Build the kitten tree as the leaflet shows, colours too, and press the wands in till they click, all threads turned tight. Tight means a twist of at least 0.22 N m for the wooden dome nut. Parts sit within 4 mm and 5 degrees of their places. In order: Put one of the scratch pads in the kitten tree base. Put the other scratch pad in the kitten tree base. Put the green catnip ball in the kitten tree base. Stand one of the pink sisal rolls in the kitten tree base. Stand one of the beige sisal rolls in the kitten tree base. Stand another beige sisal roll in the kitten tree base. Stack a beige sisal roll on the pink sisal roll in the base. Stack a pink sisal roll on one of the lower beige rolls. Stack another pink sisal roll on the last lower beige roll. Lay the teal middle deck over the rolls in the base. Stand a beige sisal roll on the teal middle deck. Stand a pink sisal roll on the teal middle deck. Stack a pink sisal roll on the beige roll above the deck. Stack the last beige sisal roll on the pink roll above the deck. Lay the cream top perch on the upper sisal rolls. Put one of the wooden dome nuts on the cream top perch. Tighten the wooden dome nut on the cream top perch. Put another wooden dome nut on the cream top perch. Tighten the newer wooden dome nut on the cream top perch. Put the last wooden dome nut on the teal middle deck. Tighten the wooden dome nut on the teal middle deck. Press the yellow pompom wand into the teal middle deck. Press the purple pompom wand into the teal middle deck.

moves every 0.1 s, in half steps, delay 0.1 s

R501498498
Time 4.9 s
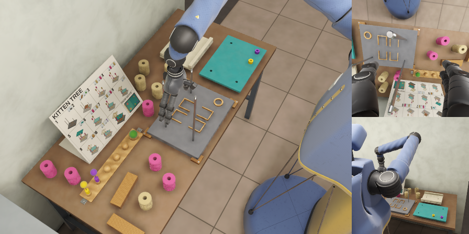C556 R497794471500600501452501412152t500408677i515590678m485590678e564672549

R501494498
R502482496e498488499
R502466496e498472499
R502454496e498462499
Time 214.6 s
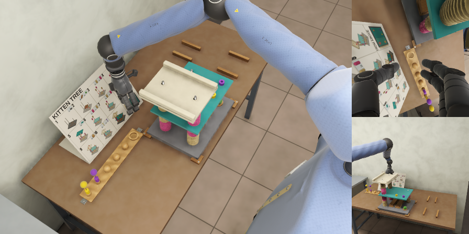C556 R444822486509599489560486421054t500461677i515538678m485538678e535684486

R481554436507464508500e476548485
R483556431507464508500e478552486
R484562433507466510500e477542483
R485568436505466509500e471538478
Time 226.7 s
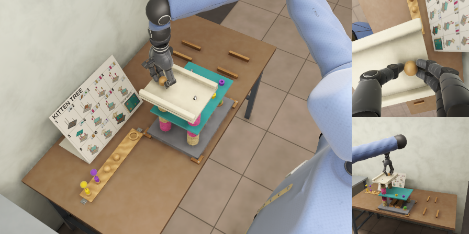C556 R485780488501600500439500580029t500473676i515524677m485526677e587673511

Ri500504501m500503501
R500498496500492500500e499486497
R502498496500458500500e496456489
R503496497500424500500
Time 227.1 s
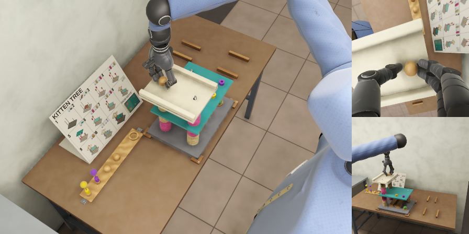C556 R485780488501600500434500575037t500469676i515529678m485529678e587672511

R503494497500412500500e502474495
R502496501500408500500
R502496501500406500500
R503498499500406500500e500484496
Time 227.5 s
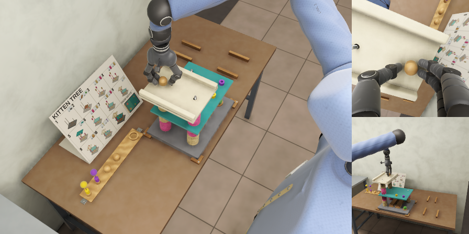C556 R485780488501600500401501517037t500469676i515529678m485530678e587664509

R500496500500406500500
R498496499500406500500e496482494
R500496500500408500500
R500496500500406500500e496482494
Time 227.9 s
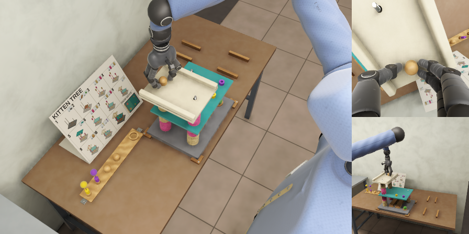C556 R486780489501600500410501456037t500469676i515529678m485530678e586659507

R501496498500406500500
R498496499500408500500
R496496498500412500500
R496498498500414500500
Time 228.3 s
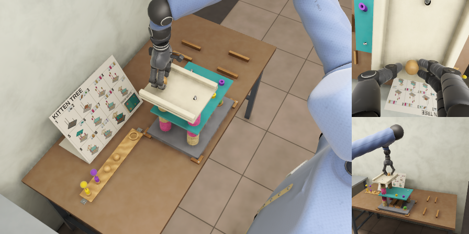C556 R485779489501600500469500405037t500469676i515529678m485530678e585655506

R497496497500412500500
R497496497500406500500
R499496497500404500500e492480490
R497496497500404500500
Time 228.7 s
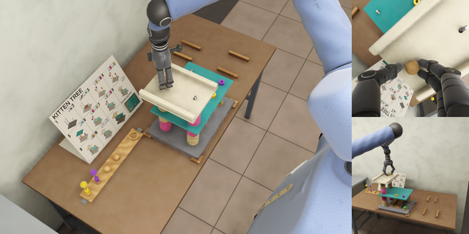C556 R485779489502600500538499407037t500469676i515529678m485530678e584652504

R496496494500404500500
R496496494499402502500e489476486
R498496495499402502500
R500496496500402500500
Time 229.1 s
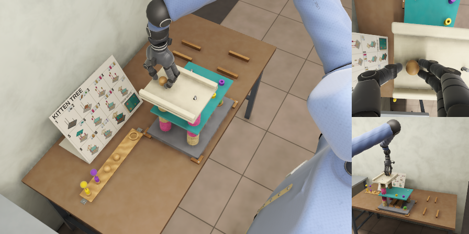C556 R484779489501600500590499457037t500469676i515529678m485530678e581646501

R501496494500402500500e485474484
R499496493500402500500
R499496493500402500500
R502498492500402500500e489476482
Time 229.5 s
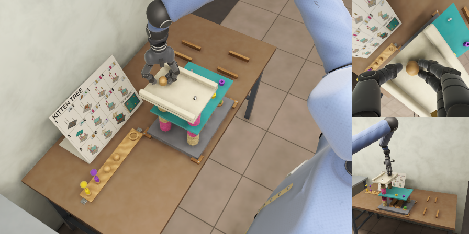C556 R484779488502600501595498531037t500469676i515529678m485530678e579639497

R502496495499402502500t500501500i500499500m500498500e489472480
R502494495499404502500t500504500i500496500m500495500
R502496495500404500500m500495500
R502496495500402500500t500504500i500496500m500499500
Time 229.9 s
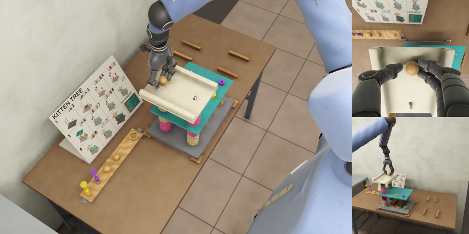C556 R484779488501600501549499587033t500471676i515527678m485527678e576632492

R502496495500402500500t500504501i500496501m500501500e482474476
R502496495500432500500t500501500i500499500m500498499e495496496
R500496496500510500500t500509497i500494498m500490497e524566548
R498498499500574500500t500517493i500487495m500482495e540606576
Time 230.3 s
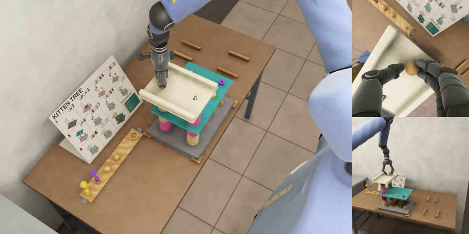C556 R484778487501600501496499600028t500475677i515524678m485528678e574627489

R499500502500596500500t500519492i500485495m500479494
R498498499500600500500t500515494i500488496m500482495
R497496497500600500500i500490497m500485495
R499496497503600499500t500514495i500491497m500485496
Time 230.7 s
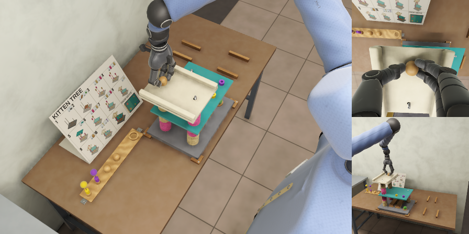C556 R484779488501600500561499579021t500478675i515520677m485524678e581643500

R500496500503600499500t500513495i500492497
R501496498500600500500t500512496m500486496e505532513
R501496498500598500500t500511496i500492497m500487496
R501496498500596500500t500510497i500493498
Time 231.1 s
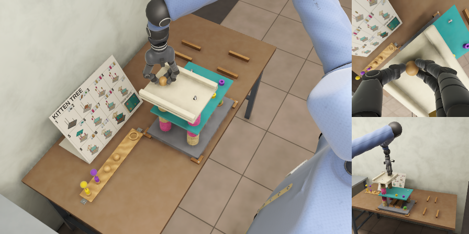C556 R484779489501600500597499525021t500478675i515520677m485525678e583650503

R499496497502594501500m500488496e501530512
R499496497502590501500i500494498e498510504
R499498497500590500500t500509497
R500496496500592500500t500508497i500494498m500489497e503522508
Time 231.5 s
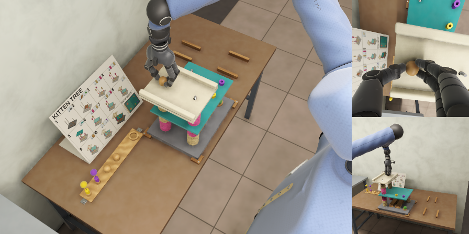C556 R484779489501600500586499449022t500478675i515521677m485525678e584654505

R502496496500596500500i500495498
R500496496500598500500t500507497m500490497e505524509
R500496496500600500500
R500496496500598500500
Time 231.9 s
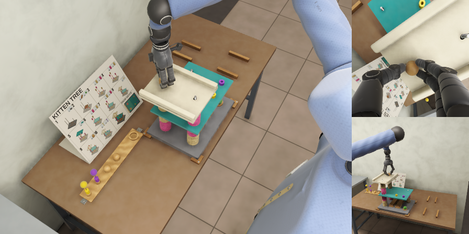C556 R485779489501600500530500405022t500478675i515521677m485525678e586658507

R499496497500598500500t500509497i500494498m500489497e503524508
R497496497501598498500t500511496i500493498m500488496
R497496497502596501500t500511496i500492497
R497496497502594501500e504522506
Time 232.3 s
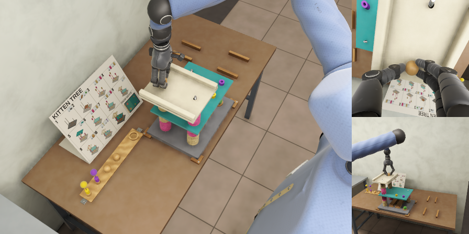C556 R486779489501600500467500406022t500478675i515521677m485524678e587663509

R497496497500596500500
R497496497500596500500
R497494497500594500500e502520505
R496496498502594501500
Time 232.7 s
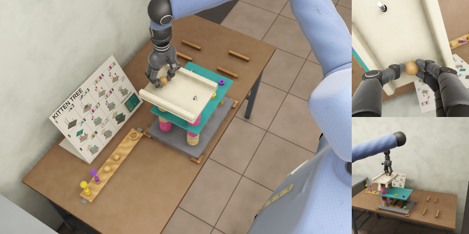C556 R486779488501600500409501457021t500478675i515520677m485523678e588668510

R496496498502594501500e500518504
R496494498500594500500t500513495i500493498e501512503
R496494498500592500500e497488497
R496494498502588501500t500511496i500494498m500491497e497486497
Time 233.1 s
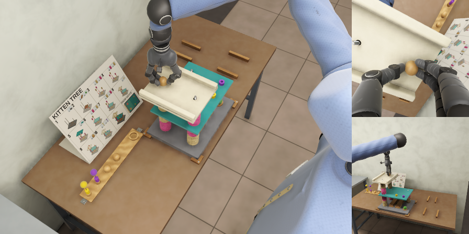C556 R486779487501600500403501526021t500477675i515520677m485523678e588671511

R496494498502590501500t500504499i500498499m500497499
R496494498500590500500t500499500i500501500m500501500e500520504
R498496499500566500500t500498500i500502500m500502500
Rt500497500i500503500m500503500
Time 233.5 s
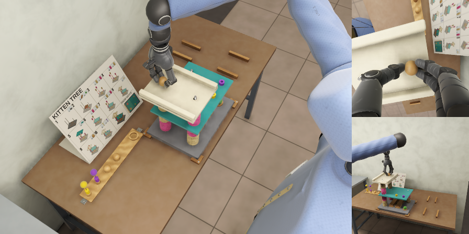C556 R485779487501600500439501579025t500475676i515521677m485524678e587670511

R501496498502506501500t500497500i500504500m500504500
Ri500504500
hold
R502496496500472500500t500498500i500503500m500502500e503492499
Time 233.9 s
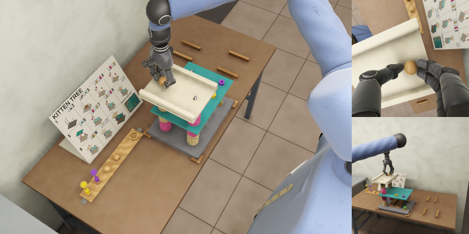C556 R485779488501600501444500583032t500472676i515525677m485528678e587671511

R502496496500434500500i500503501
R501496498500412500500t500498500
R503498499500406500500i500502501e499490497
R503498499500408500500
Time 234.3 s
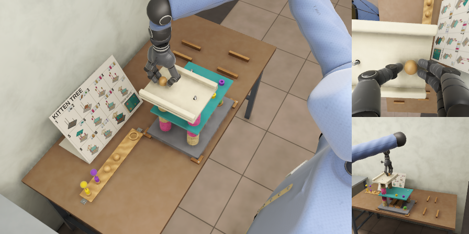C556 R485779488501600501411500545036t500470676i515528678m485529678e587669510

R503496499500408500500i500501500e500482496
R501496498500408500500t500499501
R500496500500408500500
R500498500500410500500e494488495
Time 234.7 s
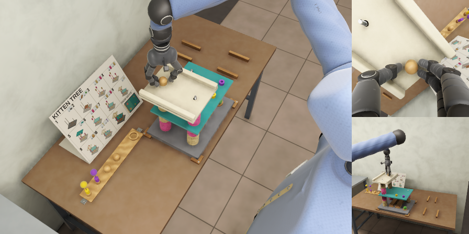C556 R486779488501600500403501476037t500469676i515529678m485529678e587664509

R500496500500408500500
R498496499500406500500e494482493
R498498499500406500500
R498496499500406500500e491480491
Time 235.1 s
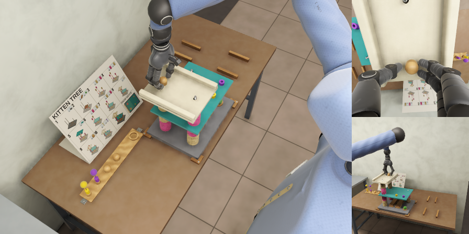C556 R485779489501600500442500418038t500469677i515529678m485529678e587660508

R498496499500404500500
R497496497500404500500
R497498497500402500500e489482491
R497496497500404500500
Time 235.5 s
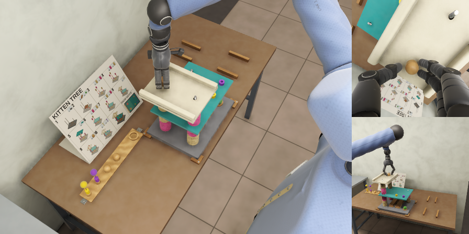C556 R485779489501600500512500401038t500469677i515529678m485529678e585656506

R497496497500404500500e488478488
R497496497500404500500
R498496495500402500500e488476488
R498498495499404502500
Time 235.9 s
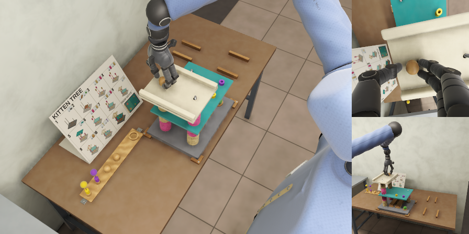C556 R484779489502600500576499435038t500469677i515529678m485529678e583650503

R498496495499404502500e491476487
R501498494500402500500
R499496493500402500500
R499498493500404500500e488476483
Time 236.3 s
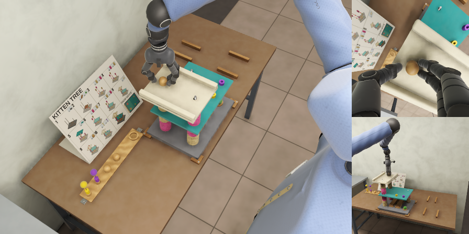C556 R484779489502600500600498504038t500469677i515529678m485529678e580643500

R501498494499404502500
R502496492499402502500
R503496493500404500500t500504500i500497500m500497500e486474483
R502496495500404500500t500506500i500495500m500495500e483470479
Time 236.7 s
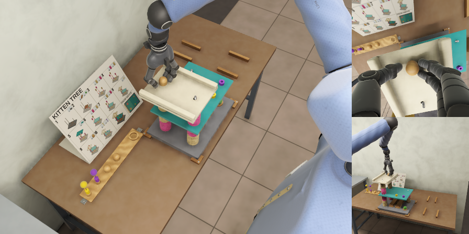C556 R484779488501600500571499570038t500469677i515529678m485529678e578638496

R501496494500404500500t500506500
R502498495500404500500t500505500i500495500m500495500
R502496496500406500500t500502499i500499500m500498500
R500496496500462500500t500508497i500495498m500493498e508524517
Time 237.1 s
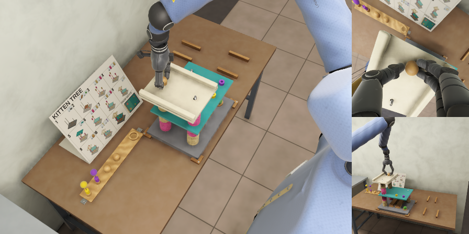C556 R484779488502600501506499600026t500476677i515524678m485525678e575630491

R497496497499542502500t500510496i500494498m500492497e535590562
R499498502499586502500t500510496i500493497m500489496e536600565
R499498502500600500500t500509496i500492497m500486495
R498498499501600498500t500511496i500494498
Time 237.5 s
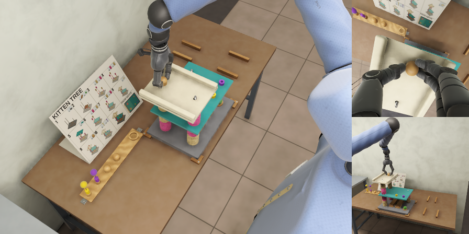C556 R484779488501600500526500596022t500478675i515521677m485526678e581642499

R499496497503600499500t500513495i500494498m500487496
R499496497503598499500t500515494i500492497m500485495
R500496500500596500500t500514495i500491497
R501496498500594500500t500513495e505530513
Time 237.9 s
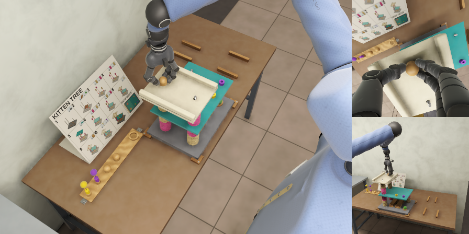C556 R484779488502600501590498545021t500479675i515521677m485525678e582650503

R501496498500592500500i500492497
R501496498500588500500e500514504
R501496498500590500500
R502496496503594499500e499520506
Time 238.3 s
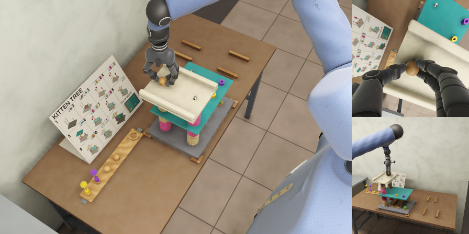C556 R484779489501600500597499477021t500479675i515521676m485525678e584654505

R502496496501598498500
R500496496500598500500e505524509
R500496496502596501500
R500496496502598501500
